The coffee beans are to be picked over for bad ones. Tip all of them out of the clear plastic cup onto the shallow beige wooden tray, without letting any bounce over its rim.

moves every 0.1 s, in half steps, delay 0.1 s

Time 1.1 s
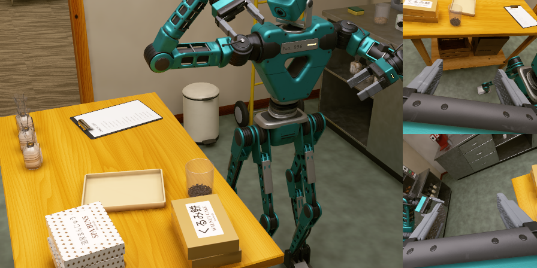C528 R543628659559546433419535453094e468663696 L628680660418557492491500600094e698689721

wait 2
R503502497500498500500
R506504494499496501500
R509506489499492501500
R513510485499490501500
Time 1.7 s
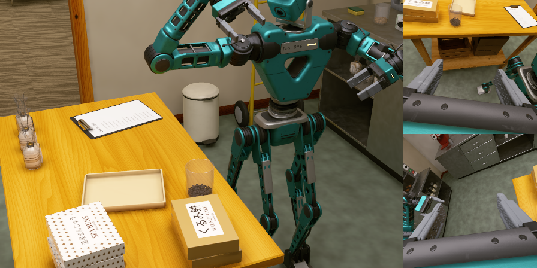C528 R544629659560546435420534451094e469664695 L628680660418557492491500600094e698689721

R517514481496488501500e508518479
R519516479496484501500e510524479
R518520475496482501500e512532478 Le499500499
R518524472494484500500e512540481
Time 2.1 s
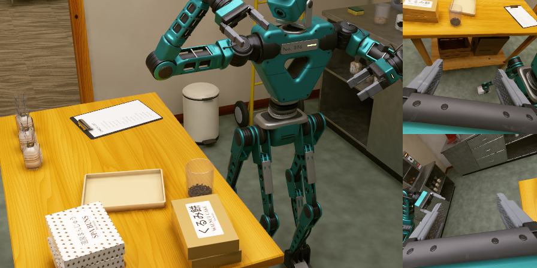C528 R548633653568545441427532440094e471670689 L628680660418557492491500600094e698690721

R516528468494484497500e516546479
R515532466493484496500e516554485
R511538462493484496500e516560491
R507544461493486493500e518568496
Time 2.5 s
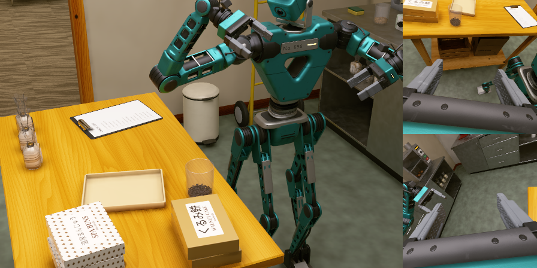C528 R551639647574541447434530431094e474678686 L628680660418557492491500600094e698689721

R500550459493490493500e517572506
R491558459493494493500e515572519
R484564460493498493500e513574529
R476570460493504493500e513574540
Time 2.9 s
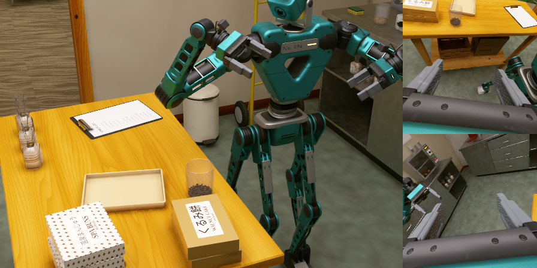C528 R550651638580534451441530425094e478694688 L628680660418557492491500600094e698689721

R466576461493508496500e511570553
R456582468494510497500e510562562
R447588473496514501500e509558571
R441592479496518504500e508548578
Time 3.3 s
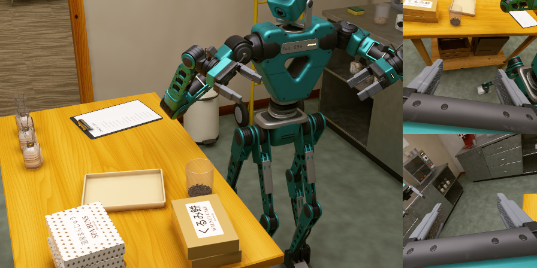C528 R541669630578528444438529427094e480710699 L628680660418557492491500600094e698690721

R434592488498520507500e508540584
R428592497498520510500e508530586
R424590504500520514500e506520588
R422586514501522516500e506512588
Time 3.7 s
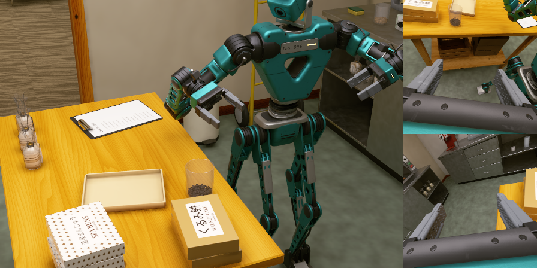C528 R524692628565532432425522438094e483720723 L628680660418557492491500600094e698689721

R423580521502520517500e506504585
R426572526502518520500e507498577
R429562529502516520500e507492571
R436552531504516518500e507490562
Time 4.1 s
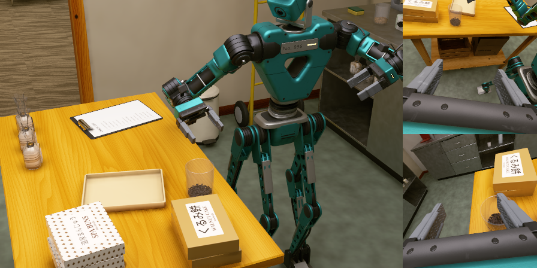C528 R509706633552540424415512449094e484721736 L628680660418557492491500600094e698689721

R443544532505514517500e507488554
R453534528504510516500e504488545
R463526522503508511500e502488534
R473518518503506509500
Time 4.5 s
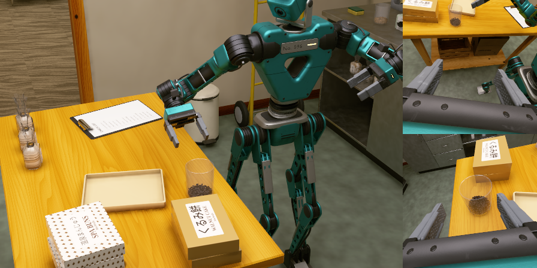C528 R496716640538548421409502458094e486718750 L628680660418557492491500600094e698690721

R483510511
hold
R500502500
hold
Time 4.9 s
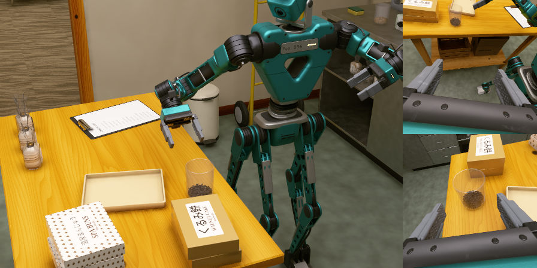C528 R494717642536550421409500459094e486717752 L628680660418557492491500600094e698690721

hold
R503514492
R508528482
R512540475
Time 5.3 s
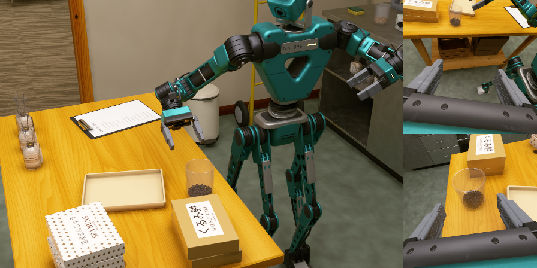C528 R495720640536550421409500459094e487718751 L628680660418557492491500600094e698690721

R513544471
R515548466
R517548462
R518546461
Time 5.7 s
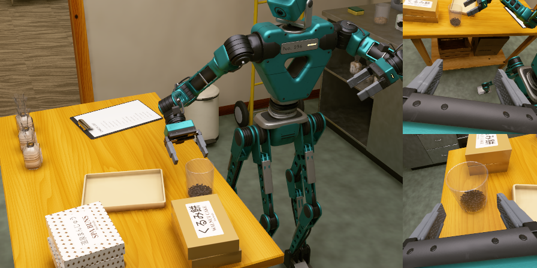C528 R498729633536550421409501459094e488721748 L628680660418557492491500600094e698689721

R518544458
R520542457
R518538458
R517532462
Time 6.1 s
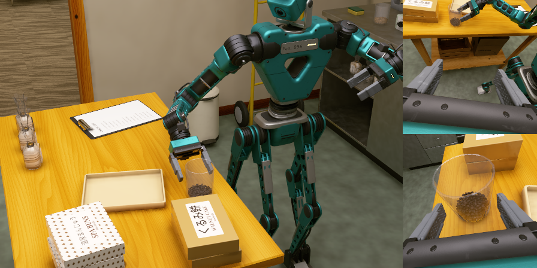C528 R502739624536550421409501459094e489725740 L628680660418557492491500600094e698689721

R516524468
R512518475
R509512483
R503506492
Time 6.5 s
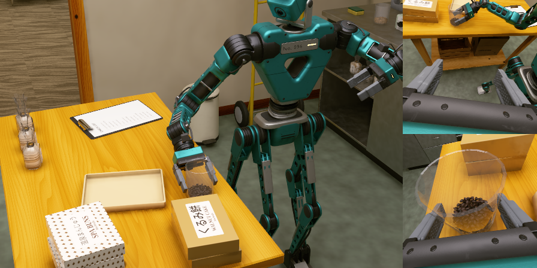C528 R505744617536550421409500459094e490727734 L628680660418557492491500600094e698689721

R500502497
R500500500
R500500500501500501487
hold
hold
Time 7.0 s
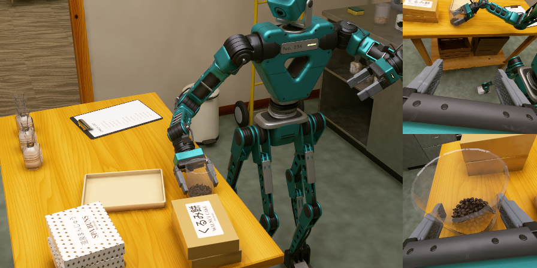C528 R505745616536550421409500459094e490727732 L628680660418557492491500600094e698690721

hold
hold
hold
R500500500499500499493
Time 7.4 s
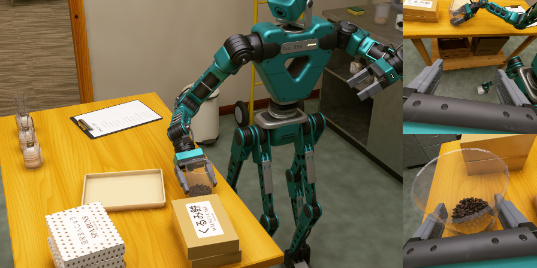C528 R505745616536550421409500459086e490727732 L628680660418557492491500600094e698690721

R500500500499500499504
hold
hold
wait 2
R496478501
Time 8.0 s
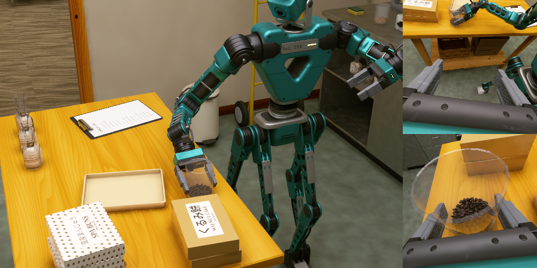C528 R505745616536550421409500459086e490727732 L628680660418557492491500600094e698690721

R486456500500500503500
R463442499495502518500
R438436498491502534500
R417440499490502542500
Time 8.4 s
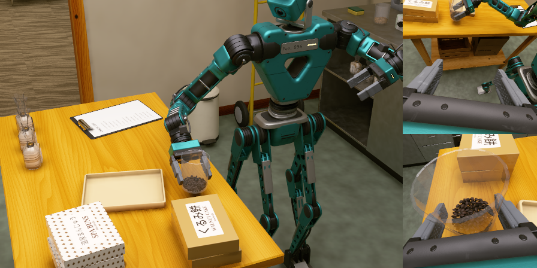C528 R499735616530551420409491460086e487724732 L628680660418557492491500600094e698690721

R402452499492502544500
R394464499495502544500
R391472499497502544500
R390478500499502545500
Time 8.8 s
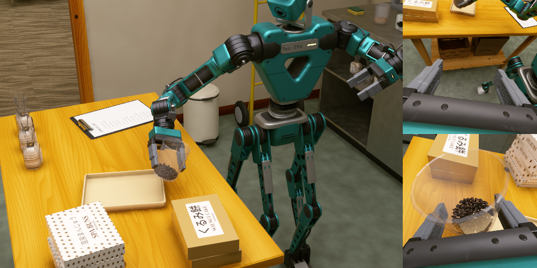C528 R474724616509555417419456462086e478714732 L628680660418557492491500600094e698690721

R388484501502500545500
R388492501506500544500
R388498501507502545500
R392504503510500546500
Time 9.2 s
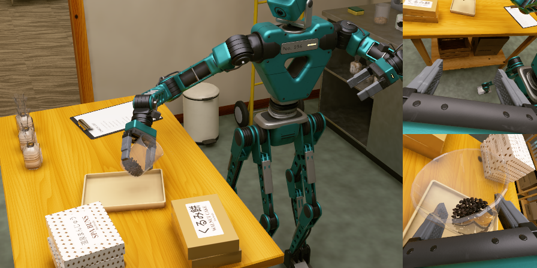C528 R452722616493557418436435460086e474708731 L628680660418557492491500600094e698690721

R398512503514500544500
R411522502516500543500
R429530504517498539500
R453532503516498532500
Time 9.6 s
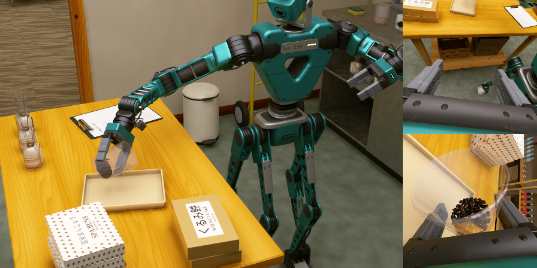C528 R431726617474560425461422451086e470702728 L628680660418557492491500600094e698690721

R474530502512500524500
R490518501507500513500
R499506501
hold
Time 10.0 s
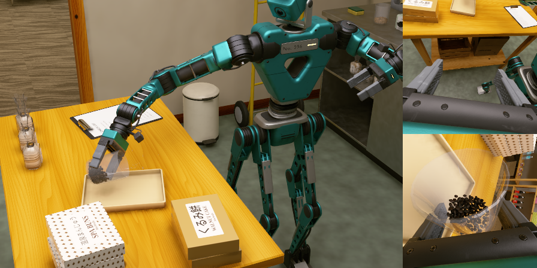C528 R426731617465562429473421445086e469699726 L628680660418557492491500600094e698690721

hold
hold
hold
hold
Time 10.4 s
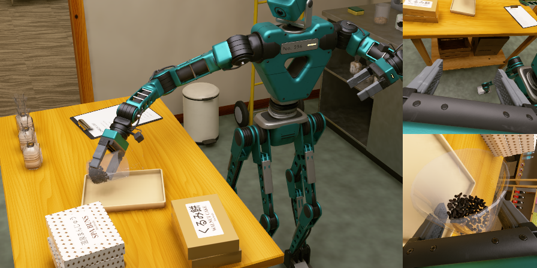C528 R426731617465562429473421445086e469699726 L628680660418557492491500600094e698690721

R502506496501494507500
R503512492502490514500
R503514492504488518500
R503512492502486520500
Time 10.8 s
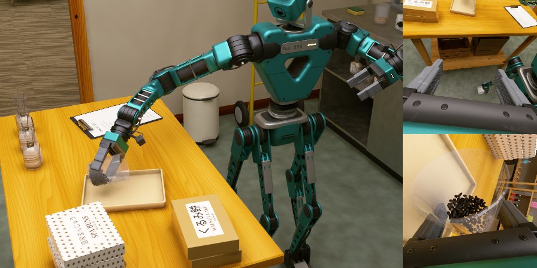C528 R426733616465560428481420442086e469699726 L628680660418557492491500600094e698690721

R506512492501486518500
R506508492502488517500
R504504493504488518500
R507500493504488518500
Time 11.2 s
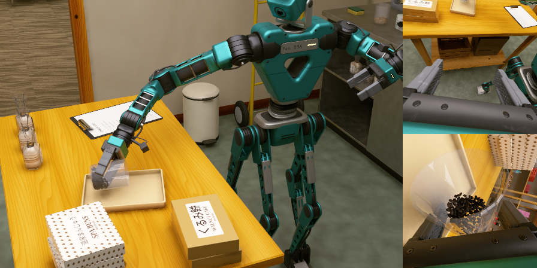C528 R427735614463556426499420440086e468699726 L628680660418557492491500600094e698690721

R509496495502490517500
R507492493502490517500
R507492496504490516500
R507492496502490514500
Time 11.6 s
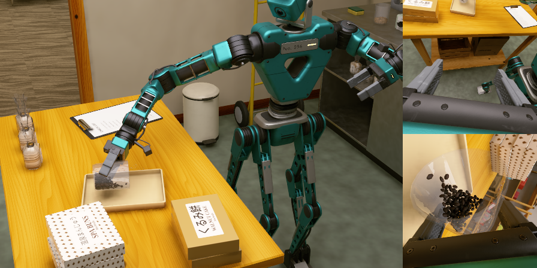C528 R429734613462553424517423438086e468698726 L628680660418557492491500600094e698690721

R506492497503492511500
R506492497503494511500
R506492497503494511500
R504494499501494510500
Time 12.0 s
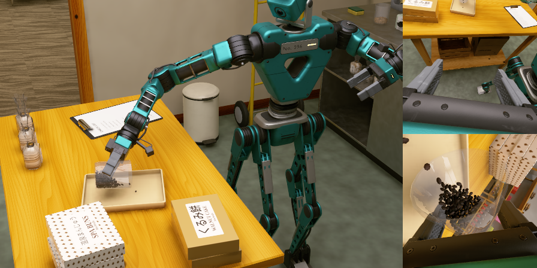C528 R430732612462551423526426438086e468697726 L628680660418557492491500600094e698690721

R500494497500494508500
R499496496501496507500
R497496497501496507500
R496496498501496507500e501504499
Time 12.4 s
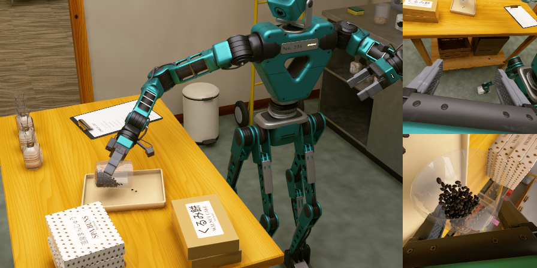C528 R430731611462549422533428438086e467696726 L628680660418557492491500600094e698690721

R496496498503496509500
R494496497503496509500e503508497
R494496497501496507500
R494496497501496507500
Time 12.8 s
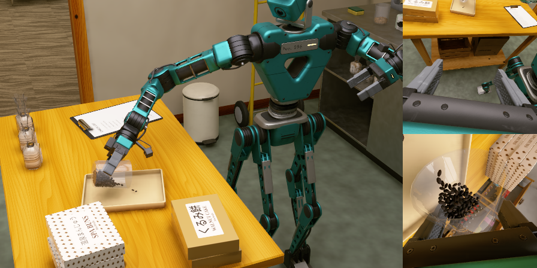C528 R429731611461548422539432438086e468697726 L628680660418557492491500600094e698690721

R494494497501496507500
R494496497501496507500
R493496498501496507500
R493496498501496507500e503504497
